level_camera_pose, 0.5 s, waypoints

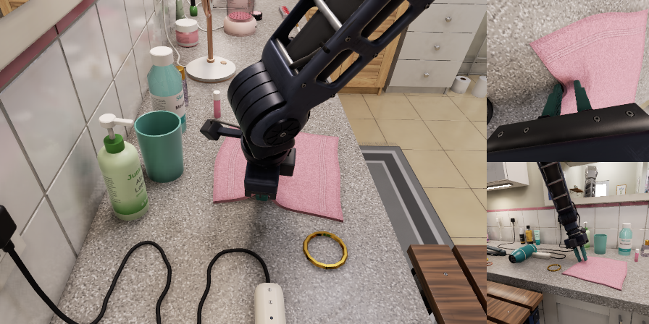R 45 428 433, 5 94 33, 13 -34 93, 24. Camera 453, 2 65 76, 100 -3 0
R511607358505594533513466593024

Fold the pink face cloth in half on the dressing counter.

R511608358505593536513464592000
